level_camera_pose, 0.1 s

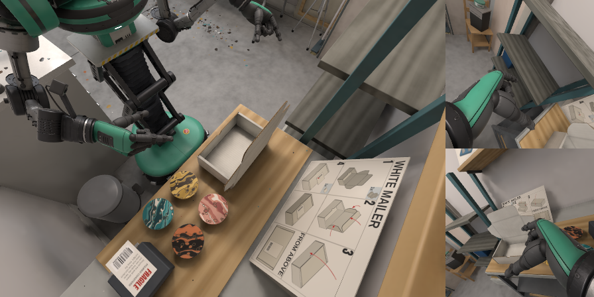R -157 461 282, 70 43 57, 67 -12 -73, 72, tips 15 -12 123, 16 105 124, 6 43 75, -10 40 66, -21 39 60. L 189 498 690, 31 49 -82, -82 -30 -49, 72, tips 15 12 123, 15 -105 124, 6 -44 74, -10 -40 66, -21 -39 60. Base. Camera 715, 3 90 43, 100 -4 0
R461615321570543557567488427072t500500500i500500500m500500500r500500500l500500500 L547624423531549418418470451072t500500500i500500500m500500500r500500500l500500500 B500500500

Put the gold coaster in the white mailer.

R461616320569546556568487428072r500500501 L547624421531549418416473452072i500500501r500500501
